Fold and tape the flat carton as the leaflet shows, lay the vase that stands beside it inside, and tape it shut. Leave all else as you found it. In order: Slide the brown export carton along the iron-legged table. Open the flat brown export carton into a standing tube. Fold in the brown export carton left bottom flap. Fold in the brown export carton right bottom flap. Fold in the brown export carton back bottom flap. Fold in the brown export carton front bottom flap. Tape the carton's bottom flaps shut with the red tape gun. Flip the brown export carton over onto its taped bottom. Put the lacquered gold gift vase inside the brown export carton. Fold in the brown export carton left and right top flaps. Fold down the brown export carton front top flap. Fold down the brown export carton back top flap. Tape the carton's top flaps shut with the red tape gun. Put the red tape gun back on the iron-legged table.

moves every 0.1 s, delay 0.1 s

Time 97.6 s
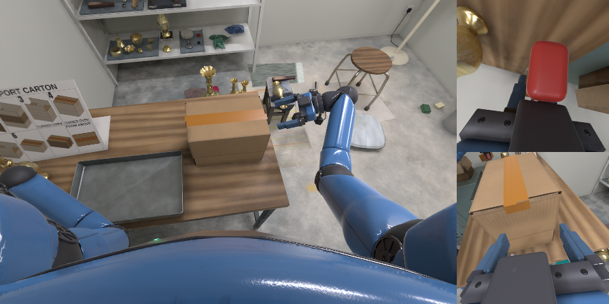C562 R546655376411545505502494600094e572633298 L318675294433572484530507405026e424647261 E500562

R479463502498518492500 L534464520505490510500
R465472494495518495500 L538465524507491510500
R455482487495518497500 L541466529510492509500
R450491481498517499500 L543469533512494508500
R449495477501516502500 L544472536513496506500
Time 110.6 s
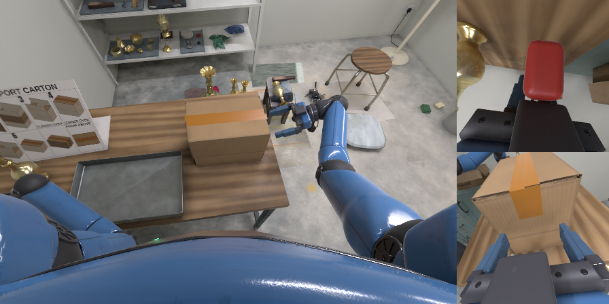C562 R543666371407535490489500599094e573631302 L315680293424565491511499401026e428649258 E500562

L495499497
hold
L501498500499500502500
hold
hold
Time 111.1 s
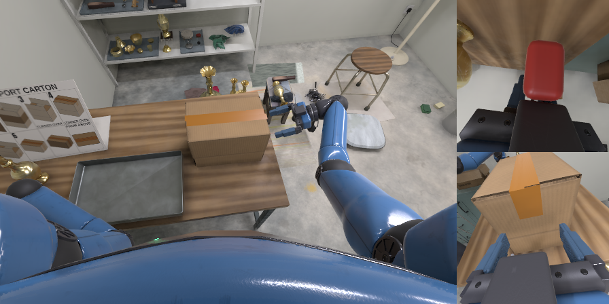C562 R543666371407535490490500599094e573631302 L310681291423564491509497400026e426648258 E500562

L500498500500500502500
hold
L501504500
L501514500499501501500
L501520499498501502500
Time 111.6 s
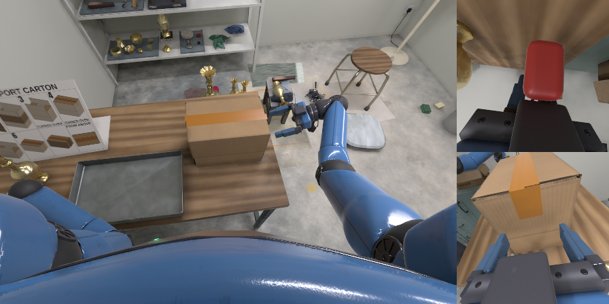C562 R543666371407535490490500599094e573631302 L310682291423563491509497400026e426648258 E500562

L501519499498501502500
L501516500499501501500
L501512499
L501508499500500500524
hold
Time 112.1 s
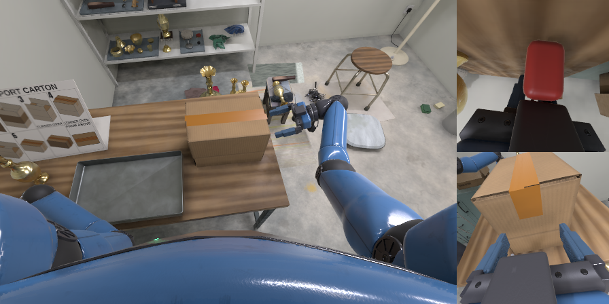C562 R543666371407535490490500599094e573631302 L311692291422562491507495400026e427648258 E500562

hold
hold
hold
hold
hold
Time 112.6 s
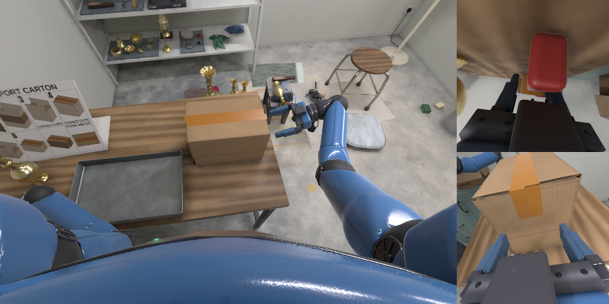C562 R543666371407535490490500599094e572631302 L310693291422562491507495400050e426648258 E500562

hold
hold
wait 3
L500499498
hold
hold
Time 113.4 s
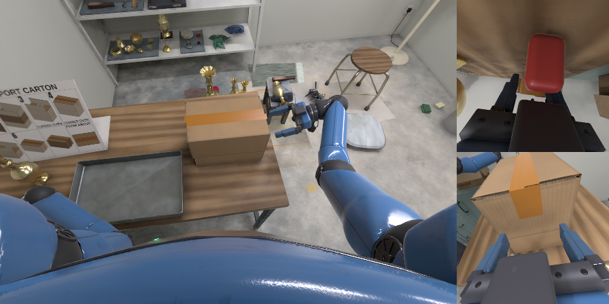C562 R543666371407535490490500599094e572631302 L311693290422562491507495400050e426648258 E500562

hold
L503482500
L507465501500500500540
L511464503501500499540
L515471505501500497540
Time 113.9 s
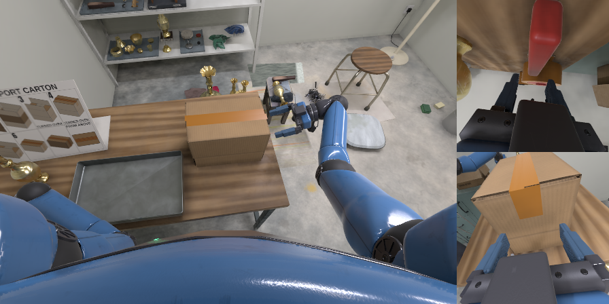C562 R543666371407535490490500599094e573631302 L313683291422562491507495400050e428649257 E500562

L521478510503501494540
L527486516505501491540
L536494522507501487540
L544499527510502484540
L550500532513503482528
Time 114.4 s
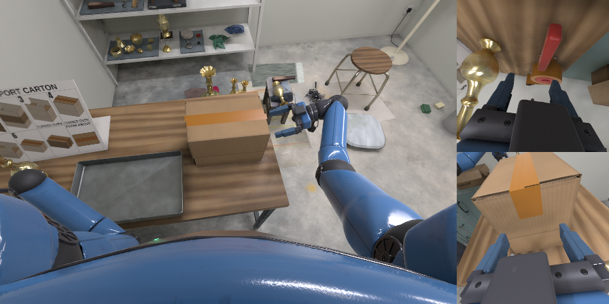C562 R543666371407535490490500599094e572631302 L328675299434575499505504400073e432649257 E500562

L554500536515504479500
L556501539516504477500
L557501541516503476500
L558501541516503474500
L558499541515504473500
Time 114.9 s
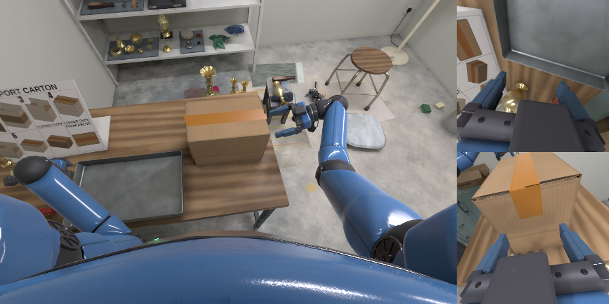C562 R543666371407535490490500599094e572631302 L358675320469591526506530405094e434650257 E500562

L558498540512505473500
L559499538508505472500
L560499536504507472500
L561499534501508473500
L562500531499509474500
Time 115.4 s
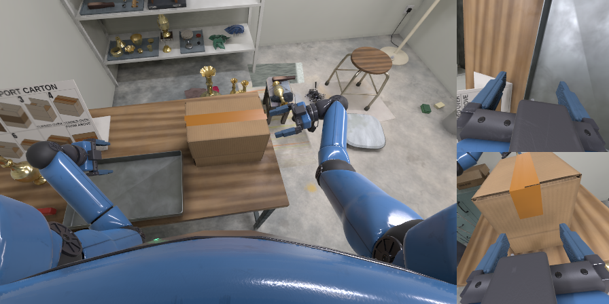C562 R543666371407535490490500599094e572631302 L391674340519589541515539409094e432649261 E500562

L563500528497509474500
L563498525495509473500
L562497522494509473500
L560494519493508474500
L558491516492506474500
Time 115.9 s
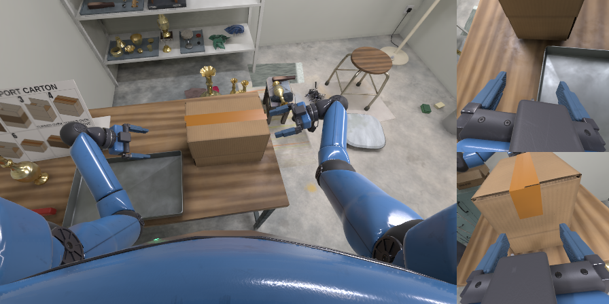C562 R543666371407535490490500599094e572631302 L425673354565571527514523404094e430646271 E500562

L551488513492505475500
L544487510492504477500
L538487509492503480500
L532488507493502483500
L518492504496501489500
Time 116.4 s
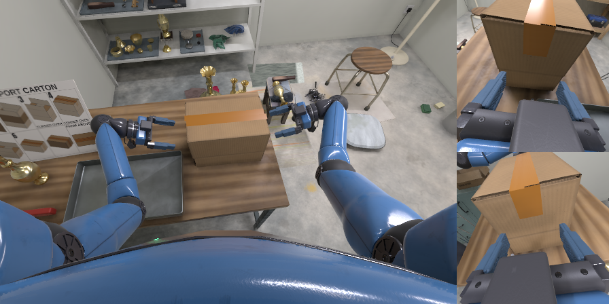C562 R543666371407535490490500599094e572631302 L450667360590542511511503401094e430644280 E500562

L506497501
hold
hold
R492500501500498500500 L506502499500498500500
R485501503500497499500 L513503498500497500500
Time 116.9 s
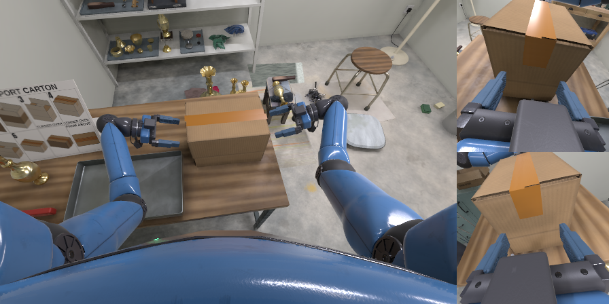C562 R543666371407535490489500599094e572631302 L454666361593536510511500401094e431643282 E500562

R485502502500498499500 L514502498
R488501500500498500500 L511501499500498499500
R490500499 L509501500
R493500499 L507500501
R496500499
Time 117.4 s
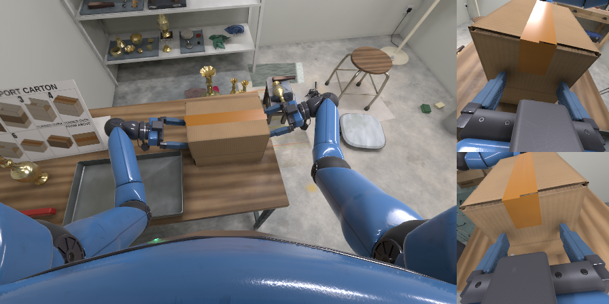C562 R536666371408535486485500599094e569630304 L460667360593535514515500401094e434645278 E500562

hold
hold
hold
R498500500 L503500500
R495498499 L505498500499500500500
R496491499496501501500 L504491500496500498500
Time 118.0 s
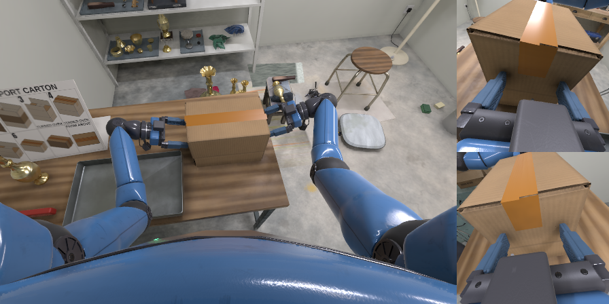C562 R535666371408536486485500599094e569630303 L461667361593535514515499401094e435645278 E500562

R496483498491501504500 L504483500493500495500
R496482498486502506500 L504482501489499491500
R495485498482503507500 L504485502485499488500
R495489498480504508500 L504488502482498487500
R495491498479505508500 L504491502481497486500
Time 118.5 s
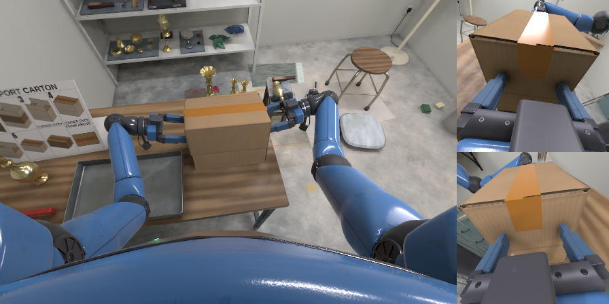C562 R534659370404523482487522597094e569629305 L461659361597523508513478403094e433644281 E500562

R495494498478506509500 L504494501481495486500
R496496498479508509500 L504496500482494487500
R497498498479509508500 L504498500482493487500
R497499498479509508500 L503499501481492487500
R497500498479509508500 L502500501481492488500
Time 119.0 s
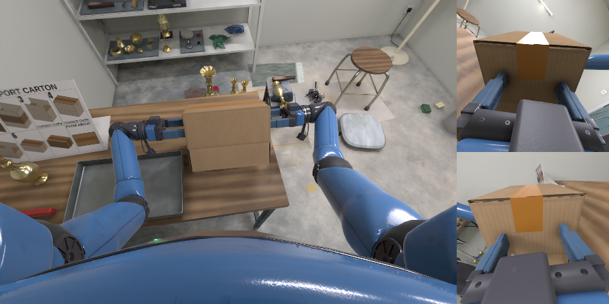C562 R533656370401501489492557582094e570630304 L462657361599501512510443419094e433644281 E500562

R497501499479509507500 L502501502481492489500
R497502500478510505500 L502502502480492490500
R497503500478510504500 L502503502479492492500
R497505499478510503500 L502504502479492493500
R497505499478510502500 L502505503479492494500
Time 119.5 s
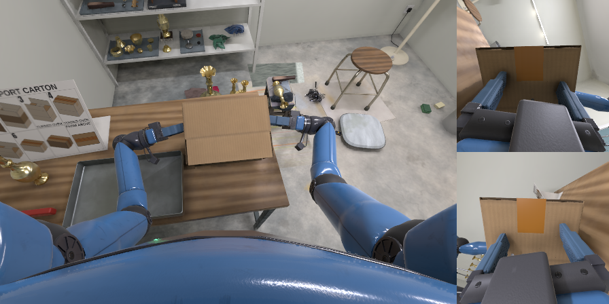C562 R534657369401489508495584553094e569637294 L461658362596489527506415447094e435646274 E500562

R497506500478509501500 L502506503478493495500
R497507501477508500500 L502507503478494496500
R496507501477506500500 L501507505477495497500
R496507501477505499500 L501507505476497498500
R496505502477505498500 L502506506476498498500
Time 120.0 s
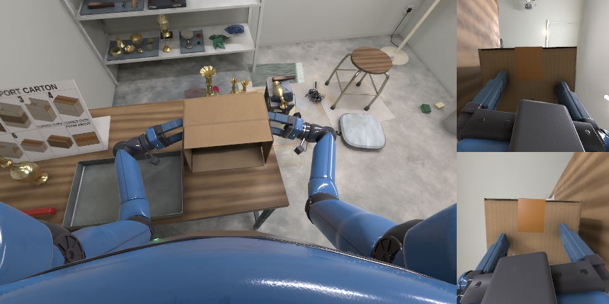C562 R534661370403495525499599513094e566643282 L460661364591496541501401487094e437648268 E500562

R496505502476504498500 L502505506477498499500
R496505502476504498500 L502505506476498499500
R496504503477504498500 L502504506476498499500
R496503504477504498500 L502504506476499500500
R496504504476504498500 L502504507476499500500
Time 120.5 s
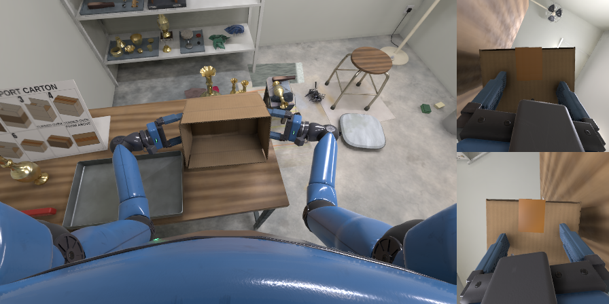C562 R534664371406512532502595469094e564645278 L460664367590512542498405532094e437648268 E500562

R496504504476503498500 L502505507476499500500
R496504504477503498500 L502505507476499501500
R496505505477503497500 L502505508476499501500
R496506505476503497500 L502507508476499501500
R496507505476503497500 L502508508476499502500
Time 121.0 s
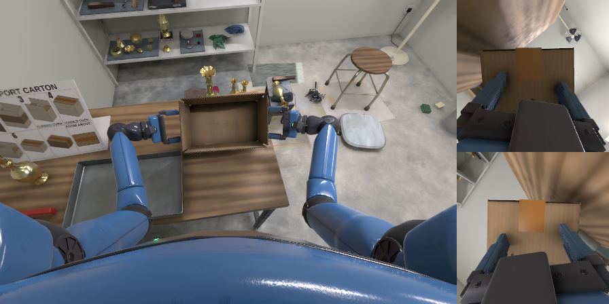C562 R533666374409531528503572430094e564644280 L459667371589530535497429570094e435646275 E500562

R496508505476502497500 L502508508476500502500
R496509506476502497500 L502509508476500502500
R496510506476502497500 L502511509476500502500
R496511506477502497500 L503512509476501502500
R496512506477502497500 L503512509477501502500
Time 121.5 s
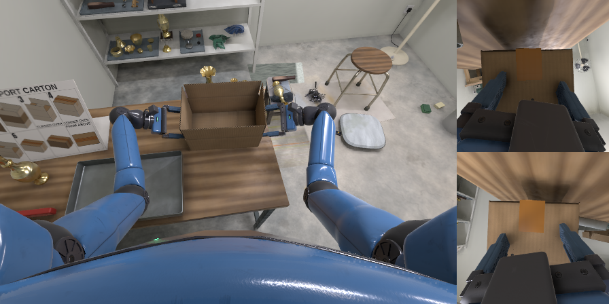C562 R533671377412546515502534406094e565640290 L458672376587546518498467594094e432641288 E500562

R496513506479501497500 L502513508479501502500
R496513505482501498500 L502513507482501502500
R496512503487501499500 L503513505487501502500
R497512502492501499500 L503512502492500502500
R497512500 L504511500496500501500
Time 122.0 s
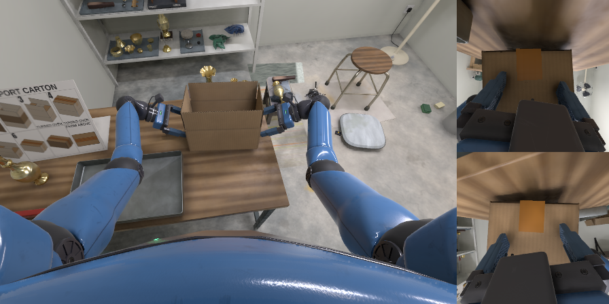C562 R533679380414552501500502400094e566632302 L458679379586552501500499600094e429630303 E500562

R498510499 L502511499
R504507499 L496507499
R511502500 L489502500
R510499501 L490499501
hold
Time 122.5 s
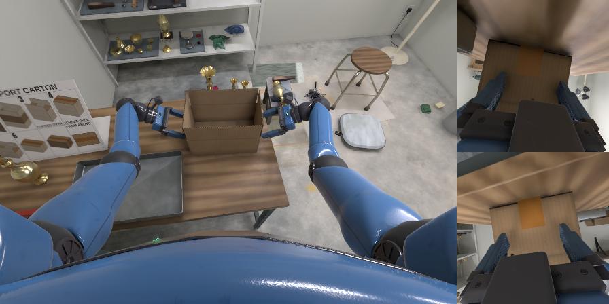C562 R536682380414552500500501400094e567629305 L455682379585552500500501600094e428627307 E500562

R501500500
hold
hold
R506485500501499500500 L493486499
R512473500502498500500 L487474499501501501500
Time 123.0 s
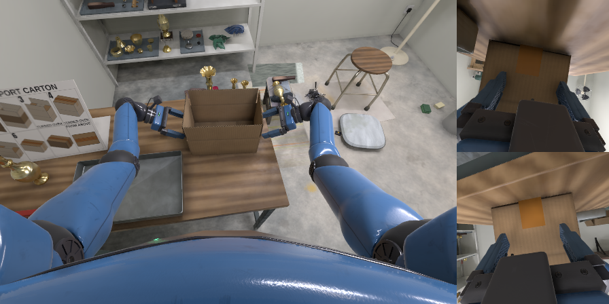C562 R536681380414552500500500400094e568629305 L454681379585552500500501600094e427626307 E500562

R513473501506497500500 L485476497503501502500
R510480501509496500500 L486485494504502503500
R508488502512495499500 L485494493504502504500
R507493503516493499500 L485499493505502505500
R507495504518492500500 L485503491506503506500
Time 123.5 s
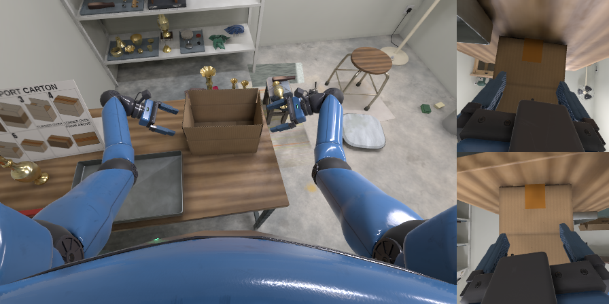C562 R542670381415553503508517402094e570630303 L446673377582557501502494600094e425630303 E500562

R507494505520491500500 L482504490507503507500
R507494505522490499500 L480503488508503508500
R508493505524489498500 L477502487508504510500
R508492505526488498500 L473502486509504511500
R508491505528487498500 L470502485510504512500
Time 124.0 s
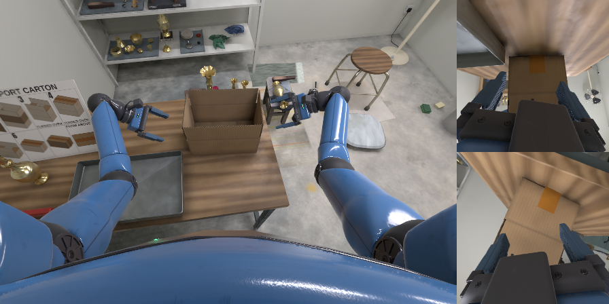C562 R547667384415552508526555421094e572630303 L434674371572569506511481598094e425635296 E500562

R507491505529487498500 L467502484511503513500
R505490506530486499500 L464500484511503514500
R504490506530486499500 L461499484512503515500
R503490506530486499500 L457498485513502517500
R501489505530486499500 L454498484513500518500
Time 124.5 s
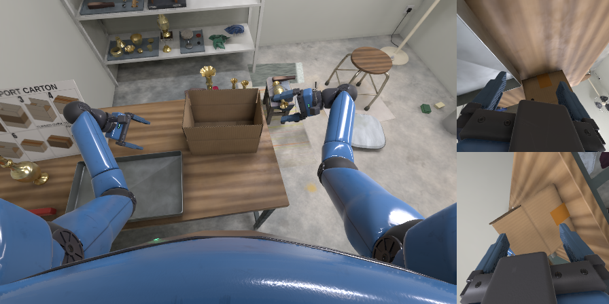C562 R550662387413548515543586471094e573629303 L414675362552583519524464590094e424640285 E500562

R500489505530486499500 L451497484513499519500
R499490504531486499500 L449497483513497520500
R498492504531485499500 L448497482514496521500
R498493503530486498500 L448496481514495522500
R498494503530486497500 L448495480514493522500
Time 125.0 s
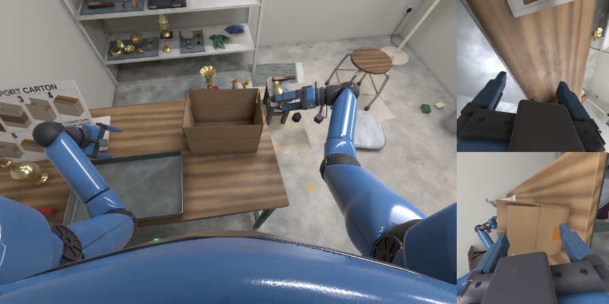C562 R549657390410540516544583535094e575627305 L387673353518588544536453581094e426645272 E500562

R498496503530486496500 L450496478513492522500
R498497503530487495500 L452496477511492523500
R498498503530488494500 L454496476510491523500
R497498504530488494500 L456496476508491522500
R496498505530488493500 L459497476506492522500
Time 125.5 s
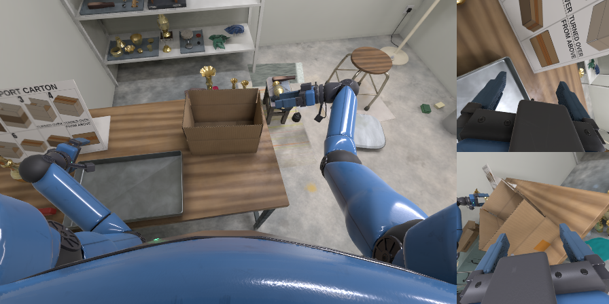C562 R548655391410540516534544583094e575626307 L360671340475575561545453576094e433650258 E500562

R496498506530489492500 L460497475504492522500
R495498506530489492500 L462499475501493522500
R494497506529490492500 L465500477499494522500
R493496507528491492500 L468500479497495521500
R493496508526491492500 L471501481495496519500
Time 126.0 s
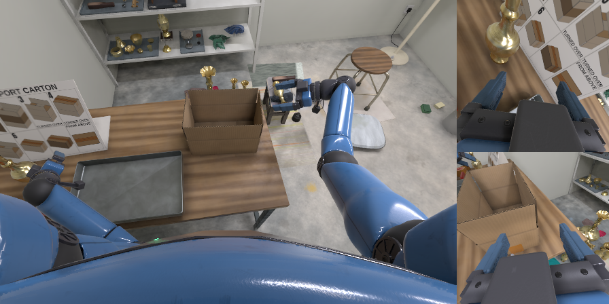C562 R545654395412543521517487598094e573627306 L339669327440555558552471581094e440651251 E500562

R493495508523492493500 L475501483495497517500
R494494507520493494500 L478502485494498515500
R494495506518494494500 L481502488494498513500
R494496505516495495500 L484501490494499512500
R496498502510497497500 L491500493496499507500
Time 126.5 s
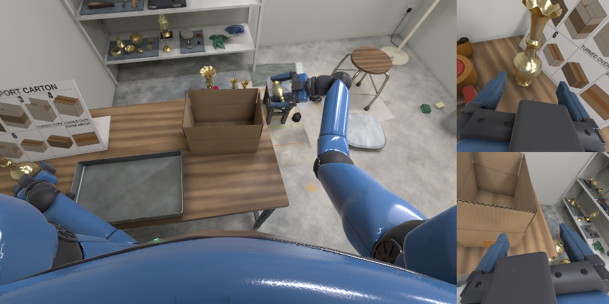C562 R542651399414544526499448585094e571627306 L326670319424541550553496584094e441651250 E500562

R499499501
hold
hold
L489506507501500500500
L478512513
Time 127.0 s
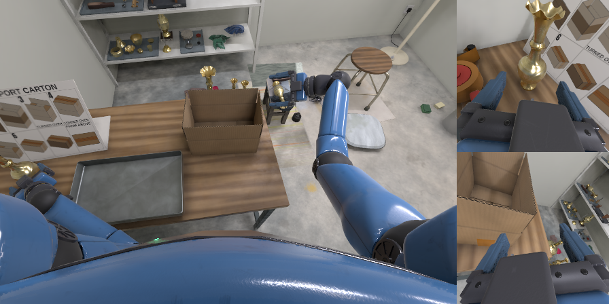C562 R541651399415544527497443582094e570628306 L324670318422539549553500585094e441651251 E500562

L475514515
L478514514
L481513512
L483513510
L485512509
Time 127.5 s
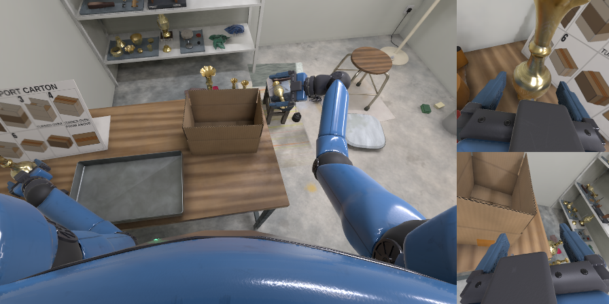C562 R541651399415544527497443582094e570628306 L312678326422539549553500585094e429649257 E500562

L486512508
L487511508
L489509507
L494505504
L498502501
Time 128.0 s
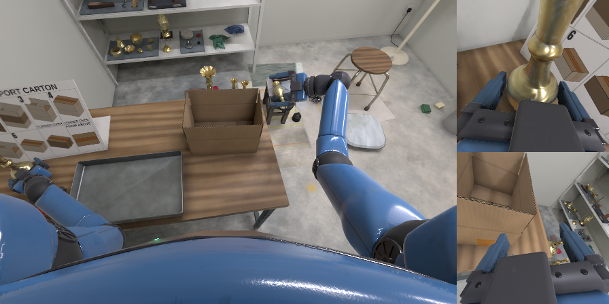C562 R541651399415544527497443582094e570628306 L305684330422539549553500585094e420646262 E500562

hold
L501499499501500500460
L501500499500500500460
L500500500500500500460
hold
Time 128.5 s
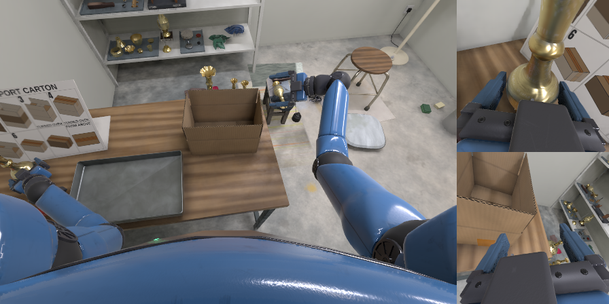C562 R541651399415544527497443582094e570628306 L305684330422539549553500585090e419646263 E500562

L500500500500500500460
L500500499500500500490
L500498499500500500490
L500488500500500500490
L500476500
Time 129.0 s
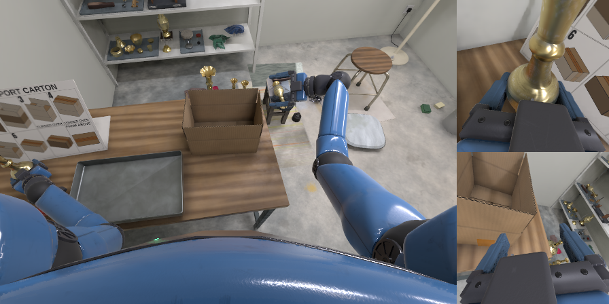C562 R541651399415544527497443582094e570628306 L305684330422539549553499585080e419646263 E500562

L500469500
L500470499
L500481499
L500493500
hold
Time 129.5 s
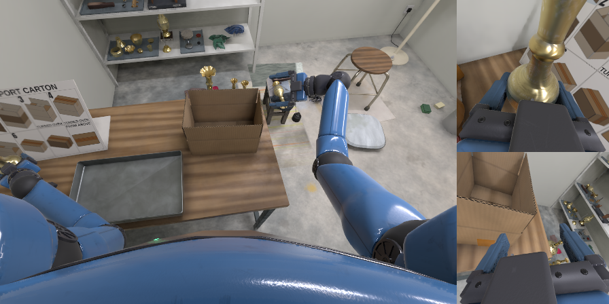C562 R541651399415544527497443582094e570628306 L305672330422539549553499585080e420646262 E500562

hold
L513492505501501496500
L527483511502502491500
L536479514503503489500
L540478516504503488500
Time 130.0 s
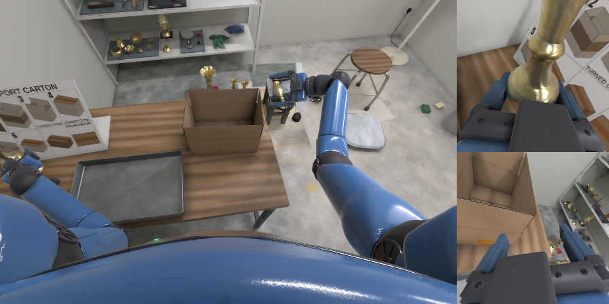C562 R541651399415544527497443582094e570628306 L313667333427545551554493584080e423647261 E500562

R501500499 L545478517504503485500
L550477519504503483500
L555478521505504482500
L558479522506504482500
L560480524505504481500
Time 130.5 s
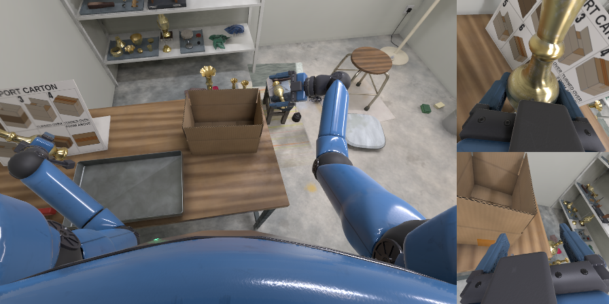C562 R541651399415544527497443582094e570628306 L339656343446559559553469579080e429648261 E500562

L561480525505504481500
L561481526505504481500
L561482527504503481500
L560482526503503482500
L561481525502503482500
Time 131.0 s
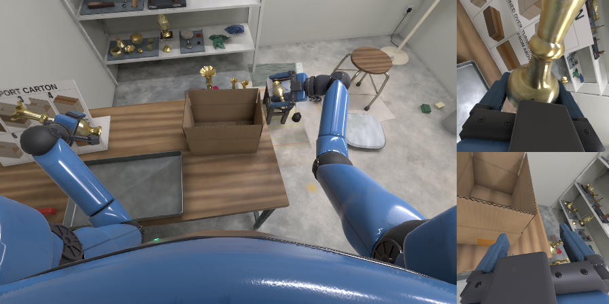C562 R541651399415544527497443582094e570628306 L372646357472569567542446573080e431648265 E500562

L562481524501502483500
L562481523499500484500
L561481522498499484500
L561482520498499485500
L563483518497498486500
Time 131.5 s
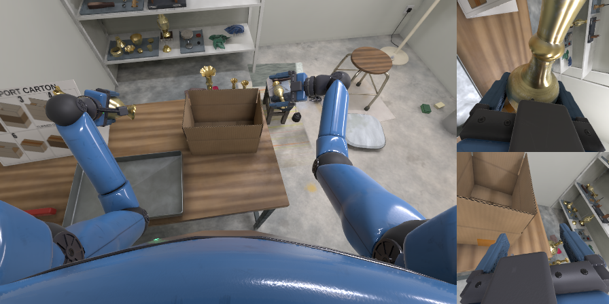C562 R541651399415544527497443582094e570628306 L405637370494574567524436573080e433646275 E500562

L563484517496498487500
L564485515496498488500
L565488514495497489500
L565491512494498489500
L565494510494499489500
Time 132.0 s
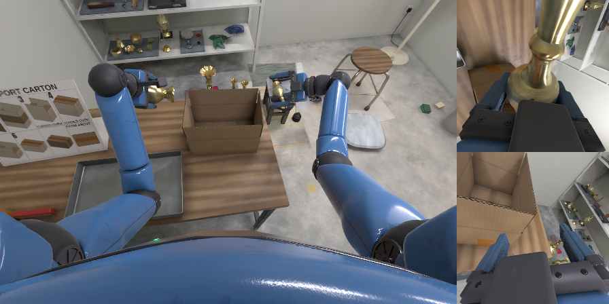C562 R541651399415544527497443582094e570628306 L440630379508579560505439579080e440642287 E500562

L565497509494500490500
L563499507494501491500
L561501504493502492500
L558503502493503492500
L553504500493503493500
